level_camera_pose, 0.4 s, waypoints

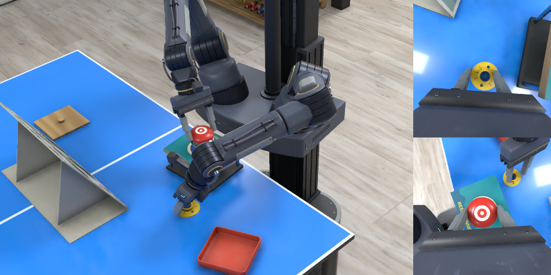R -92 1116 1508, 21 92 -34, -86 1 -51, 68. L -147 1234 1334, -36 90 25, 58 0 81, 52. Camera 1313, -4 60 80, 100 7 0
R477779627521592466414501449068 L463809584464590525558500581052

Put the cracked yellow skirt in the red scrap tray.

R477779627521592466414501449059 L463809584464590525558500581003
